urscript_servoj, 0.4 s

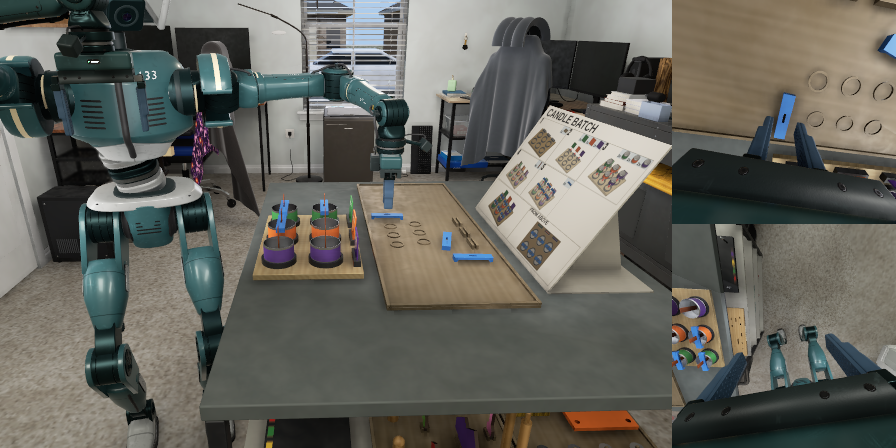R joints 120 13 -92 85 -61 97 -106, 416 1 275, 0 0 -100, 0 -100 0, 110. L joints 62 95 -69 92 -88 83 67, 343 572 51, 0 0 -100, 94 -35 0, 30. Torso joints 370. Base. Camera 1312 128 430, -88 28 -38, 31 95 0
servoj([2.0887, 0.2255, -1.5986, 1.4888, -1.0730, 1.6952, -1.8530]) # right
rq_move(0) # right
servoj([1.0746, 1.6558, -1.1969, 1.6087, -1.5364, 1.4495, 1.1728]) # left
rq_move(185) # left
set_torso([0.370])
set_base([0.000, 0.000, 0.0000])

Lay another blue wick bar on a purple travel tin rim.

servoj([2.0889, 0.2253, -1.5985, 1.4881, -1.0725, 1.6961, -1.8533]) # right
servoj([1.0620, 1.6557, -1.2083, 1.6107, -1.5382, 1.4246, 1.1716]) # left
